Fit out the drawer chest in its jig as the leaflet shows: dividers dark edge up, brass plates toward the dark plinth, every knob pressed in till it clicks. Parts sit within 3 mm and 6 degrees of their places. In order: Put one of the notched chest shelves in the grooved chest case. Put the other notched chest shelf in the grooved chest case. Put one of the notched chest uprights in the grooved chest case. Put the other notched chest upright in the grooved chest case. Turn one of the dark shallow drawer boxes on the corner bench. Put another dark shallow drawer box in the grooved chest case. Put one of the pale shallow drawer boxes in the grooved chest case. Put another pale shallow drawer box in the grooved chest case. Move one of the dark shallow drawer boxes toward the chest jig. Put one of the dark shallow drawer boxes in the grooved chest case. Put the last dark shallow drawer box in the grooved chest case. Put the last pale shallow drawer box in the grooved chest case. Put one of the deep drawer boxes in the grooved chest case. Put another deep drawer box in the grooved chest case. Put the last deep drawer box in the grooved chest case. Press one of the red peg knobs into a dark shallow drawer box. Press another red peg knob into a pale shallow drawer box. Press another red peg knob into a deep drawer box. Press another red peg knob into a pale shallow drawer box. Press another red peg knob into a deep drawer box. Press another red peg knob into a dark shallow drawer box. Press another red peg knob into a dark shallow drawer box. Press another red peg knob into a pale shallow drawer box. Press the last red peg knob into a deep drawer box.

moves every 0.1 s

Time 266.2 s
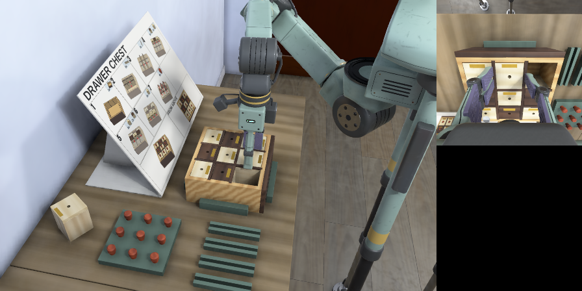C541 R520656424500600501480501402059e534607512

R500497500
R500492500
R500488500
R500489500
R500493500
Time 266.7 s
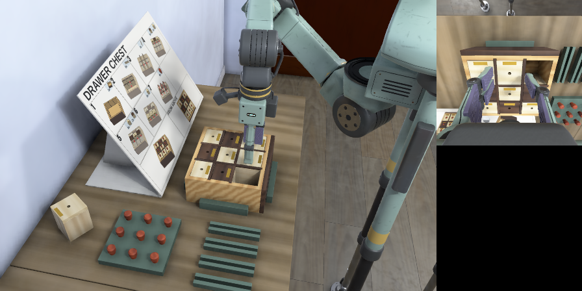C541 R520652424500600501480501402059e534606512

R500497500
hold
hold
B500500501
B500501510
B501502526
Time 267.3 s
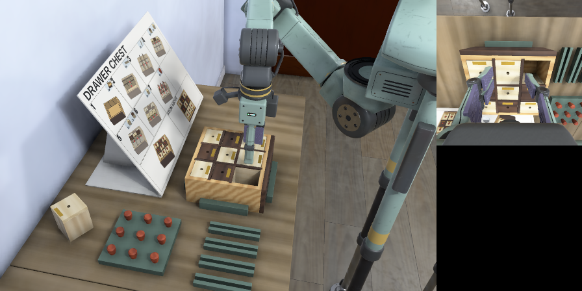C541 R520651422500600501482500402059e534605511

B503503544
B504504557
B504504561
B504504559
B503504550
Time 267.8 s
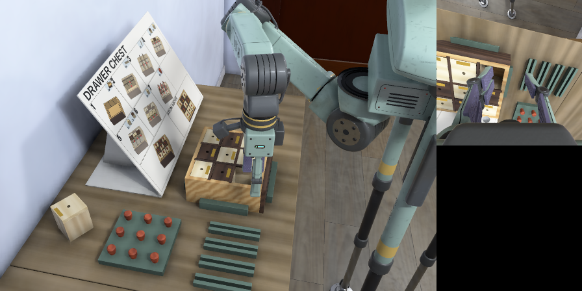C541 R521651397500600501502501400059e517605488

B502503534
B501501517
hold
hold
hold
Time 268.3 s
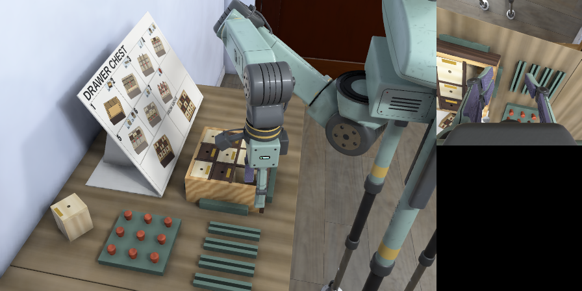C541 R521651392500600501506501400059e513605480

hold
hold
hold
R489500500500498500506
R476501499500495500500
R460501499500492500500
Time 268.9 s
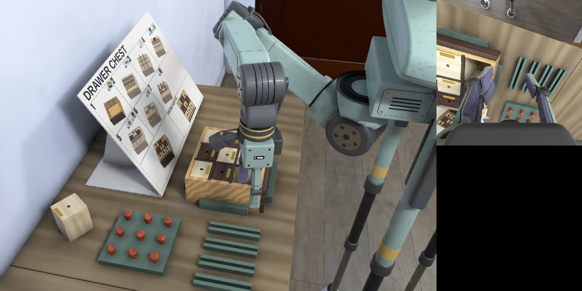C541 R517651392500600501510501400062e512607480

R449501498500489500500
R442501498500488500500
R438501498500487500500e486517490
R437501498500487501500e485516486
R438502498500487501500
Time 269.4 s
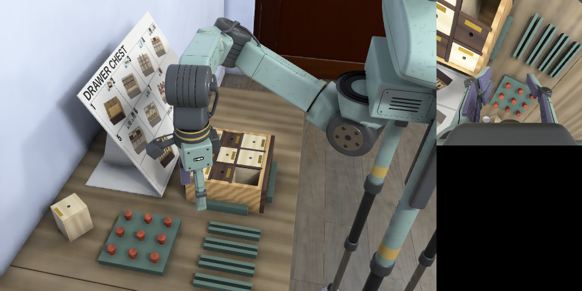C541 R487652390501600500531500405065e505615475

R439502498500487501500e492499483
R438501498500487502500e494493481
R436500498500487502500e491497476
R437501497500487502500
R437502498499487501500
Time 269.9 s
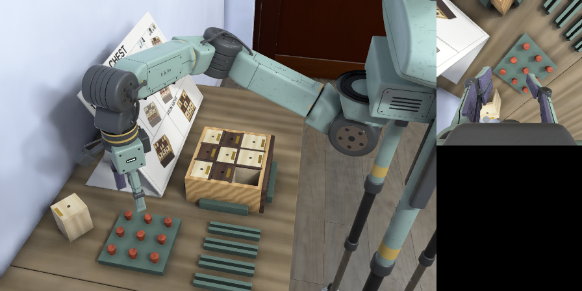C541 R456653389501600501552500414065e500616463

R437501498499487501500
R442501498500488502500
R447500497500489502500
R461500498500492502500
R474500499500495502500
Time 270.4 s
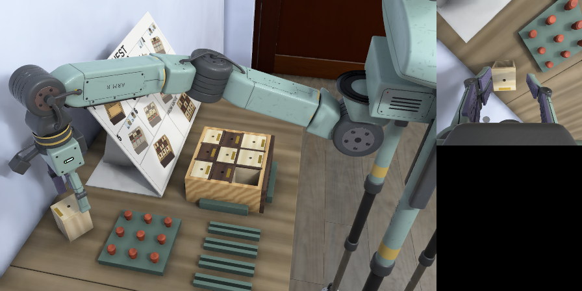C541 R428653388502600500568499426065e495618442

R487499500500497502500
hold
R499499499
hold
hold
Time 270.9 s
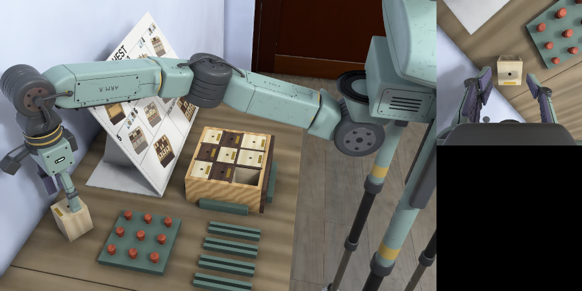C541 R425653388500600500570500428065e494618439

hold
hold
R500507499
R500514499
R500517499
R499513499
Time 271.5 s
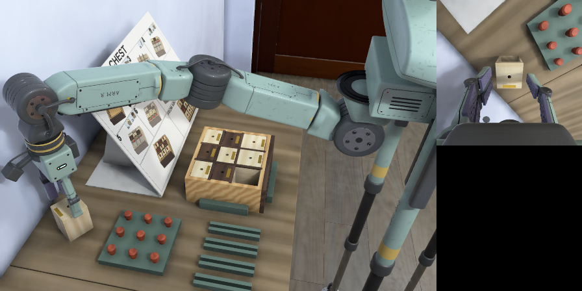C541 R425658387500600500570500428065e494620440

R500506500
R500502500
hold
R500500500500500500476
hold
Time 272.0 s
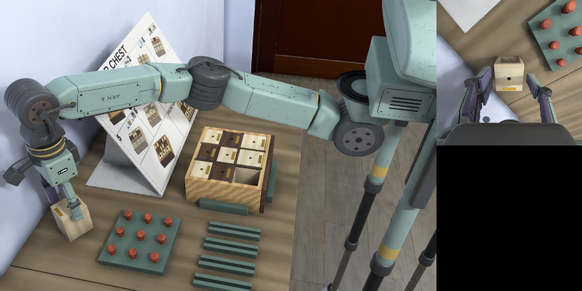C541 R425659387500600500570500428065e494621441

hold
hold
hold
hold
hold
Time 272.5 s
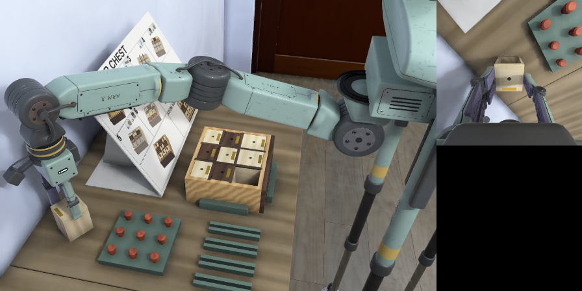C541 R425659387500600500569500428051e494621441

hold
R500499500
R500493500
R500485500
R500478500
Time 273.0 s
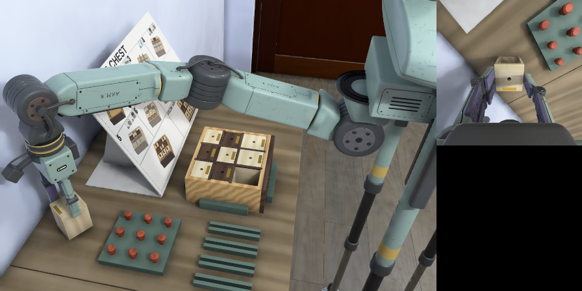C541 R425657387500600500569500428051e494619440

R500474500
R500478499
R500485500
R500494500
hold
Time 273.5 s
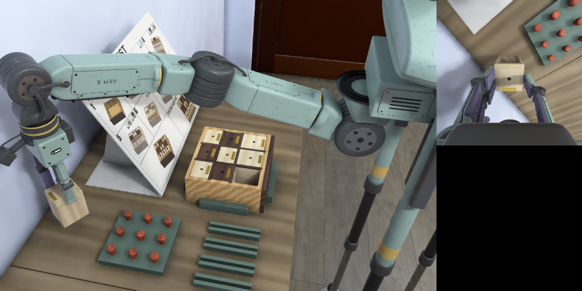C541 R425647387500600500570500428051e495615436

hold
hold
R509498502500494500500
R520496505500486500500
R535492509500476500500
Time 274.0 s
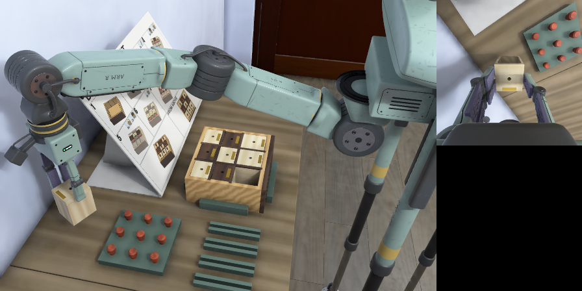C541 R430646389499600500578501438051e496614441

R547490511499469500500
R556489513500463499500
R560488515500460498500
R561488514500459498500e518492542
R562489514500458498500e519492538
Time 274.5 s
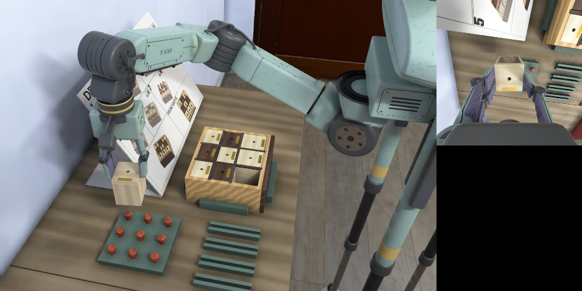C541 R460641396499600500600501502051e502612467

R562489514500458498500e519493533
R562491515500458499500e521493532
R564493515500457499500e519497530
R564495515501457499500e521496528
R564498515501456498500e518500525
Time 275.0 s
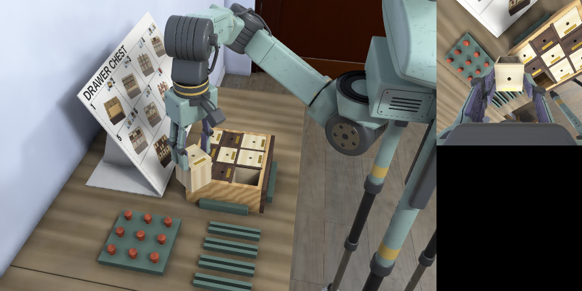C541 R492637404498600500572501570051e513609484

R561500514501458498500e520497523
R557500513500461498500e514503519
R549501511500467498500e512502515
R533504508500477498500e512499512
R519506504500487499500e509498507
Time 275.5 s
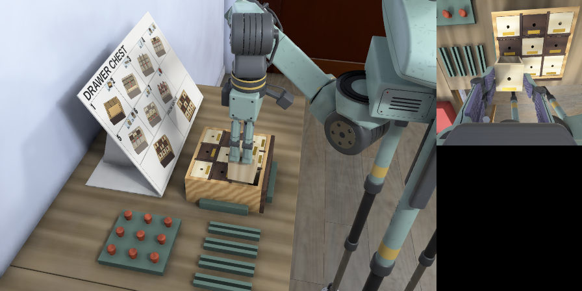C541 R516639410500600500523500597051e521609494

R508504501500494499500
R503501500
hold
R500500500
hold
R500503500
R500505500
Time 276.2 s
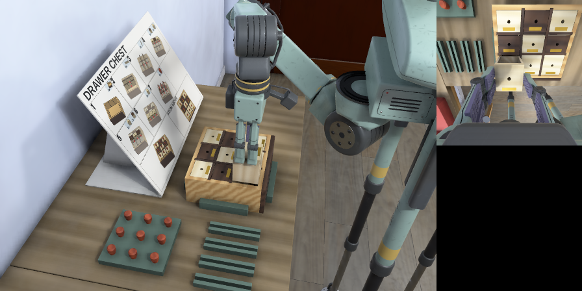C541 R517640410500600500520500598051e522609495

R500505500
R500504500
hold
hold
hold
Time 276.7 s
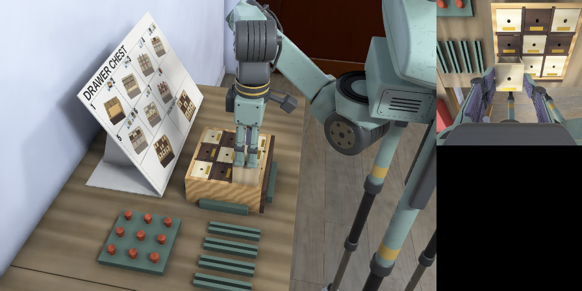C541 R517642410500600500520500598051e522610495

R500509500
R500519500
R500527500
R500529500
R500525500
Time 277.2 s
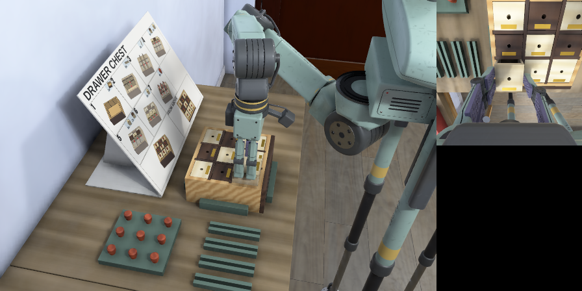C541 R517651410500600500520500598051e521615496

R500517500
R501508500
R500503500
hold
hold
